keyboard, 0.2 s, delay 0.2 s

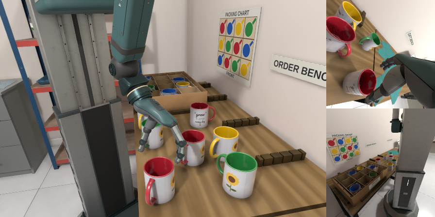R -23 303 410, -13 95 -29, 91 0 -42, 91, tips 15 -7 124, 22 100 125, 4 100 125. Base. Camera 442, -2 41 91, 100 5 0

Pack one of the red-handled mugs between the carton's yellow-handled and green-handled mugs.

> x1
